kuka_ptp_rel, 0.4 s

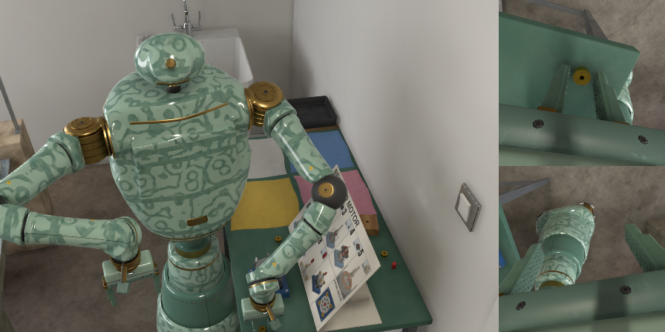R joints 98 53 -106 127 -122 93 -134, 354 -208 275, 0 1 -100, 1 -100 -1, 98. L joints 72 19 -121 84 87 -61 84, 389 108 21, -1 -1 -100, -16 -99 1, 30. Torso joints 452. Base. Camera 1215 -180 1335, -74 23 -63, 32 95 -2

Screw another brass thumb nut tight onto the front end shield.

R: PTP_REL {A1 0.00, A2 -0.05, A3 0.01, A4 0.00, A5 0.00, A6 0.02, A7 0.04}
L: PTP_REL {A1 -0.59, A2 -0.26, A3 0.07, A4 -0.98, A5 -0.15, A6 0.38, A7 -0.61}
